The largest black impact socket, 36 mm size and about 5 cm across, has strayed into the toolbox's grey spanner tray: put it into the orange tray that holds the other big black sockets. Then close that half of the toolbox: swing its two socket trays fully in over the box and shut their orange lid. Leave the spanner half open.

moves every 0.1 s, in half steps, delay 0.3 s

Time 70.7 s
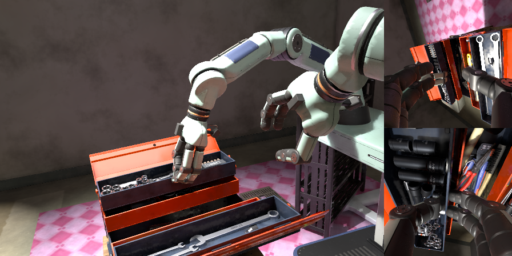C518 R482602451465593495539509408000t500489677i515509676m485508676e572523515 L539560406471570566510570430048t500536677i515465678m485465678e645510386

R489522519
R486518521t500514492i500474489m500474489
R487518519
R489518513i500473489
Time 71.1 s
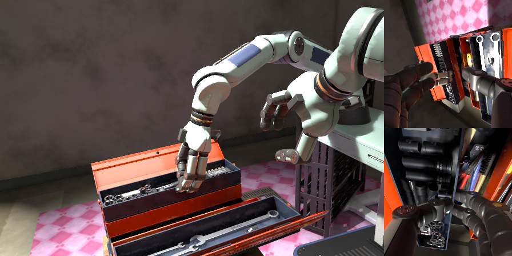C518 R484605448465594494539509408000t500498672i515519680m485518680e572525513 L539561406471570566510570430048t500536677i515465678m485465678e645510386

R492516507
R496516500
R498516496
hold
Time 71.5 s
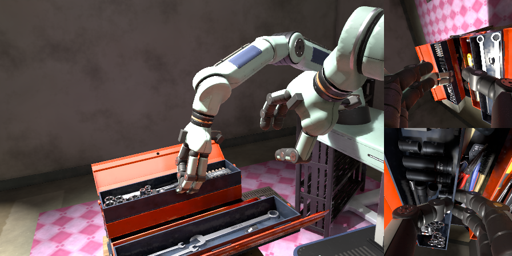C518 R484605448465593494539509408000t500497672i515518680m485517680e572527512 L539560406471570565510570429048t500536677i515465678m485465678e644510386

R496514500i500477490m500477490
R496514500
R496514500
hold
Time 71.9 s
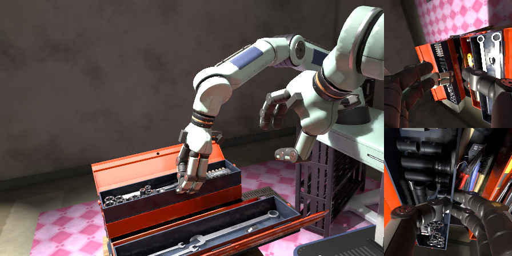C518 R485605447465593495538509408000t500495673i515516679m485515679e573528512 L539560407471570565510570429048t500536677i515465678m485465678e644510386

R498504500500500500500
Ri500480491m500480491
Rt500520489
hold
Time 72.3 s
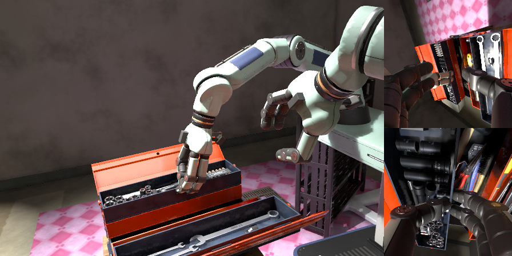C518 R485605447465593495539509408000t500494673i515514679m485513679e573529511 L540560406471570565510570429048t500536677i515465678m485465678e645510386

R500502502500500500500 L496502502
Rt500519490i500480492
Rt500520489
R500502500 L502502500
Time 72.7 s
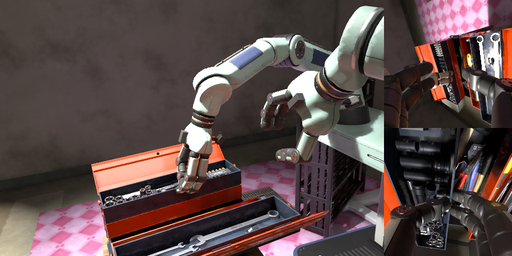C518 R485605447465594494539509408000t500494674i515514679m485513679e573527512 L539560406471570565510570429048t500536677i515465678m485465678e645510386

Rt500514492i500486494m500486494
R498508500502500502500t500504498i500496499m500496499
R496512500504502502500t500499500i500501500m500501500
hold
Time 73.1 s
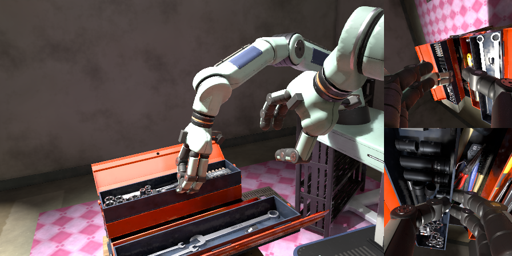C518 R485605447465594494539508408000t500494674i515514679m485513679e572527512 L539560406471570565510570429048t500536677i515465678m485465678e645510386

Ri500501500m500501500
Rt500499500
Rt500497500i500503500m500503500
Rt500490501i500506499m500506499
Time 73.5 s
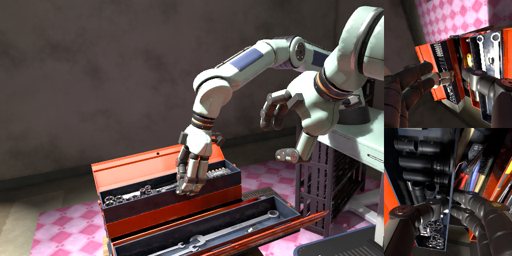C518 R484606447465594496538510408002t500492674i515516680m485515679e572529511 L539560406471570565510570430048t500536677i515465678m485465678e645510386

Rt500488502i500507498m500508498
Rt500490502i500504499m500505499
Ri500501500m500502500
R500502500t500497501i500499500m500499500
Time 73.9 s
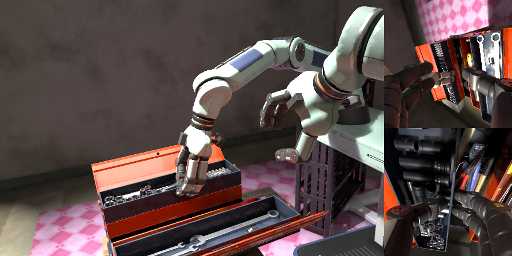C518 R484607447465593496538510408012t500486675i515520679m485519679e572530511 L539560406471570565510570429048t500536677i515465678m485465678e645510386

L500502500
R500500500
Rt500499500
R500500500
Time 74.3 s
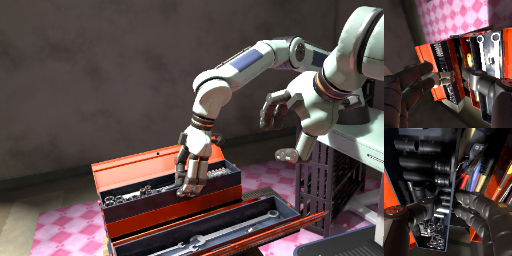C518 R484606447465593496538510408022t500478676i515522678m485522678e572530511 L539560406471570565510570429048t500536677i515465678m485465678e645510386

R500496502
R502480502
R506462506
R516444525496498494500
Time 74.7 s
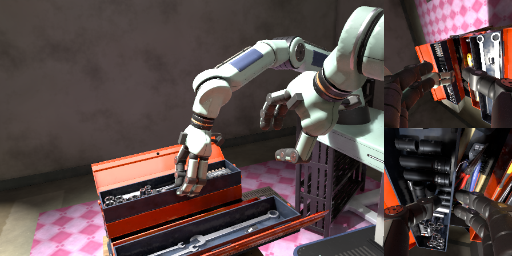C518 R484606447465593496538510408023t500477677i515522678m485522678e572529511 L539560406471570565510570429048t500536677i515465678m485465678e645510386

R524438550491498487500
R526442572487498481500e500404578
R530454582484500477500
R533460592482500473500
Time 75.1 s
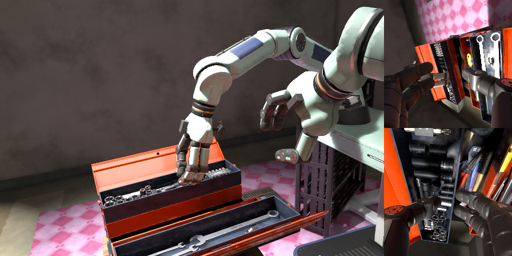C518 R487595452468595492539506408023t500477677i515522678m485522678e574517517 L539560406471570565510570430048t500536677i515465678m485465678e645510386

R536458606478498472500
R535460618476498470500
R531466622476498470500
R523484621478498472500
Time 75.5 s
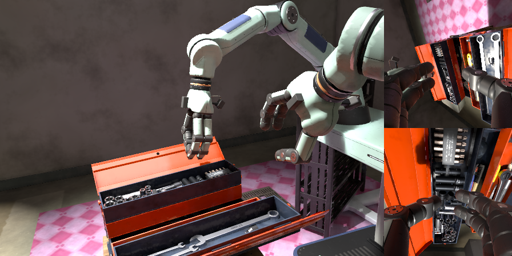C518 R494585471485597479540487409023t500477677i515522678m485522678e573499539 L539560406471570566510570430048t500536677i515465678m485465678e645510386

R509508614478498478500
R503532588481498483500
R503550544485498489500
R508552503
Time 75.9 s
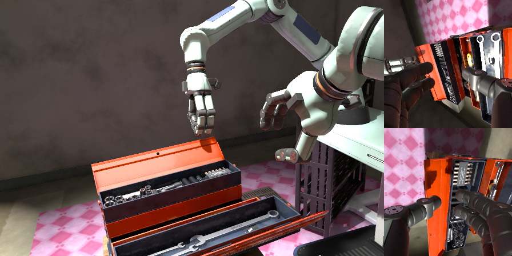C518 R499581495502593464536465414023t500477677i515522678m485522678e571492565 L539560406471570565510570430048t500536677i515465678m485465678e645510386

R511544483498500498500
R509530481
hold
hold
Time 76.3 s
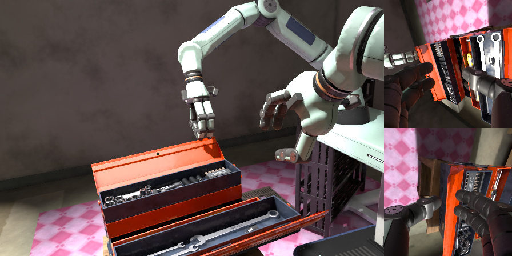C518 R501590499507590457535458416023t500477677i515522678m485522678e567496571 L539560406471570565510570430048t500536677i515465678m485465678e645510386

hold
hold
R507490487508500503500
R512478473519500509500
R519470454529500512500
